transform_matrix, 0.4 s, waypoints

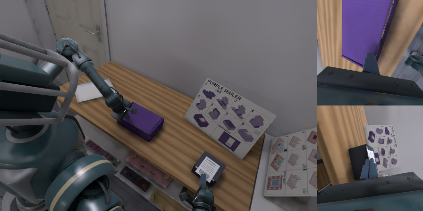R 443 -445 81, 90 40 -15, 17 0 99, 0. L 440 52 108, 43 6 -90, -89 -12 -44, 0. Base. Camera 3 -446 821, 61 41 -68, 64 -76 10
right matrix: -0.393 0.168 0.904 0.443 0.917 0.002 0.399 -0.445 0.066 0.986 -0.155 0.081; gripper: 0.000
left matrix: 0.132 -0.891 0.435 0.440 -0.991 -0.119 0.056 0.052 0.002 -0.438 -0.899 0.108; gripper: 0.000
base: 0.000 0.000 0.000

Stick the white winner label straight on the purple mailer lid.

right matrix: -0.392 0.172 0.904 0.443 0.918 0.005 0.397 -0.444 0.064 0.985 -0.160 0.125; gripper: 0.002
left matrix: 0.140 -0.950 0.280 0.477 -0.990 -0.134 0.041 0.069 -0.001 -0.283 -0.959 0.118; gripper: 0.002
